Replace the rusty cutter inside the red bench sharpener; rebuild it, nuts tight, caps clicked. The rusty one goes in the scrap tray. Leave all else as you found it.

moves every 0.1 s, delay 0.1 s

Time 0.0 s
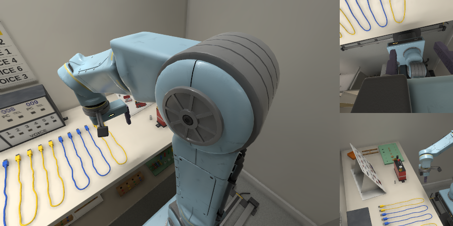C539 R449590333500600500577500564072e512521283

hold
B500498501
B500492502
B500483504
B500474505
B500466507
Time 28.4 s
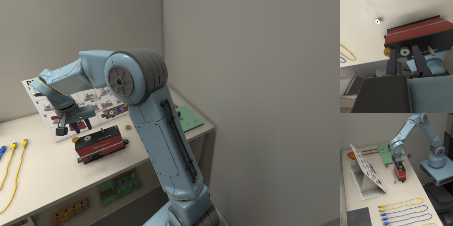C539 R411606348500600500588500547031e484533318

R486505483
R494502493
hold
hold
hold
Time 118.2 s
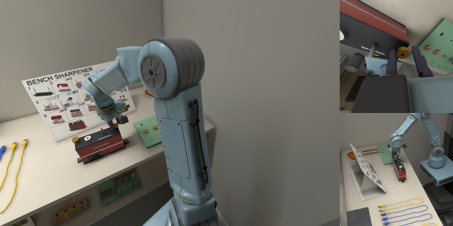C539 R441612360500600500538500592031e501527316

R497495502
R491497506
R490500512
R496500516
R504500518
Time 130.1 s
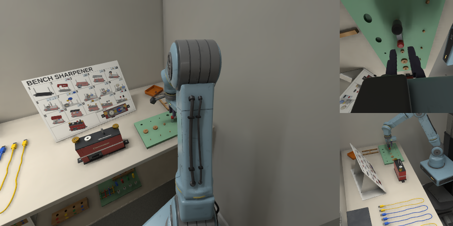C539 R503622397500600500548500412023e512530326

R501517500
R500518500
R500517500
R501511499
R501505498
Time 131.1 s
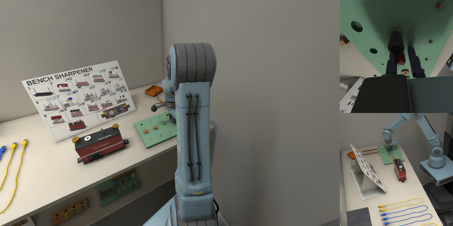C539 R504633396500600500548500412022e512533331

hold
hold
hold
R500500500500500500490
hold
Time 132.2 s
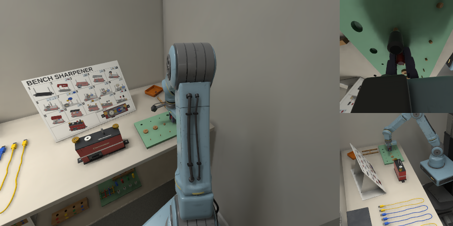C539 R504632396500600500548500412015e512533330

R498480499
R485480491
R470482482
R461482477
R457480475
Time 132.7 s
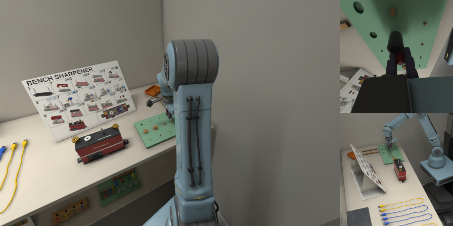C539 R497623392500600500548500412015e510529323

R456480474
R455480473
R455481474
R455481474
R455481474
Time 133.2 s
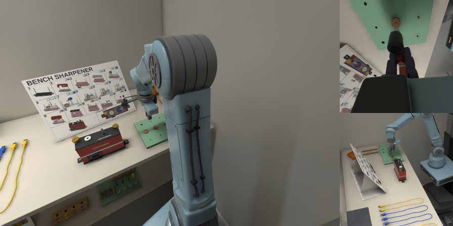C539 R473612379500600500548500412015e505526312

R455481474
R455483474
R454483473
R454485473
R455487474e488503502
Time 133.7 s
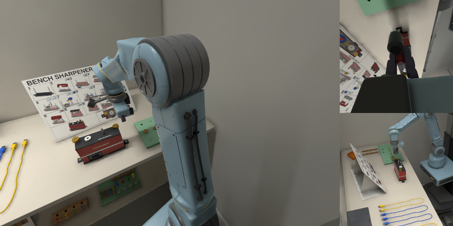C539 R449602365500600500548500412015e500525306

R464494479
R475500485
R486502492
hold
R500500500
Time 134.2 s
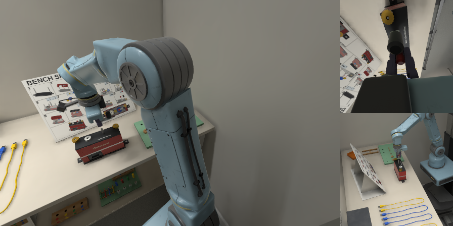C539 R431599355500600500548500412015e495526307

hold
hold
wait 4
R500507501
R500514502
R500514502
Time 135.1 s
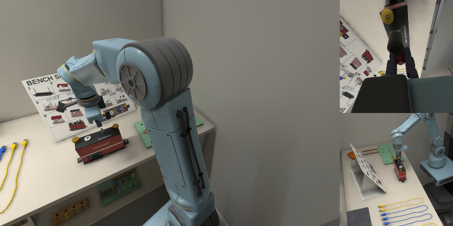C539 R431600355500600500548500412015e494526307

R500511501
R500514500
R500518500
R500516500
R500512500
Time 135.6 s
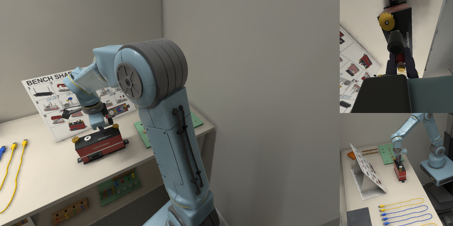C539 R431608355500600500548500412015e492527309

R500507500
R500505500
R500506500
R500507500
hold
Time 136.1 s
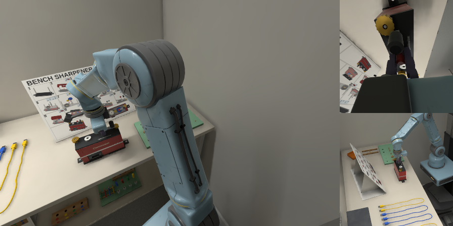C539 R431612355499600500548500412015e491528311

hold
R500501500
R500496500
R500494500
hold
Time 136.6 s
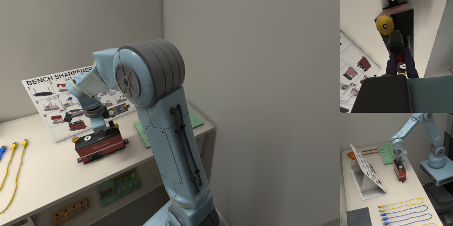C539 R431611355500600500548500412015e492528310

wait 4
R500500500
R500503500
hold
R500502500500500500510
R500501500500500500508
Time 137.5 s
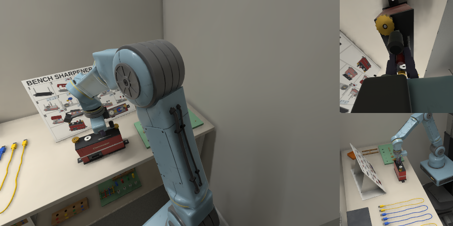C539 R431612355500600500548500412015e492528310

hold
hold
hold
R500496501
R499490502
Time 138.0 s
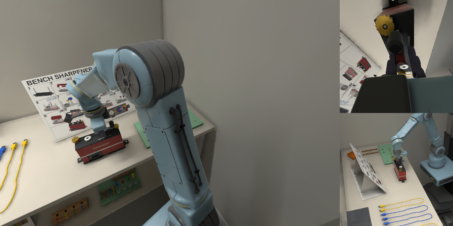C539 R431612355500600500548500412023e491528310

R499479502
R500469501500500500540
R503465498500500500540
R505465495500500500540
R507461494500500499538
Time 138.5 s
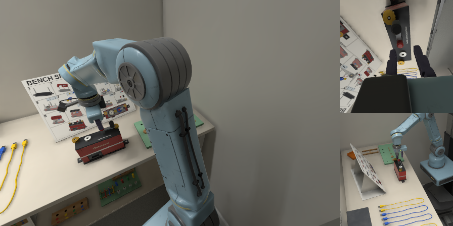C539 R432598355500600500548500412041e494526307

R509457493
R509456493
R509458493
R507468494
R505479496
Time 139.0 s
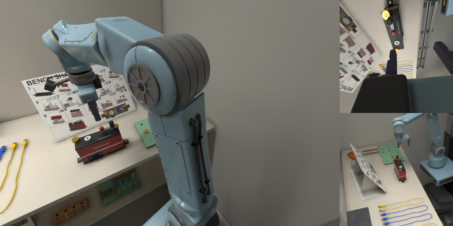C539 R436575351500600500548500412072e499524300

R502491498500500500500
R501497499
hold
hold
hold
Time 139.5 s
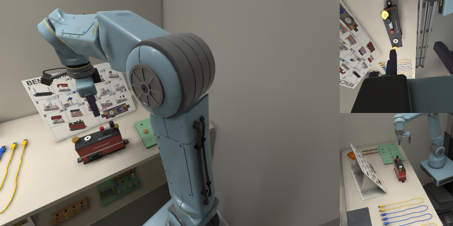C539 R437571350500600500548500412072e501523299

hold
hold
hold
hold
hold
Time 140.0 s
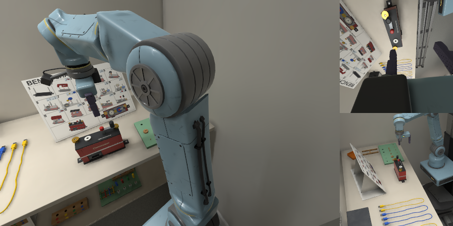C539 R437571351500600500548500412072e501523299

done
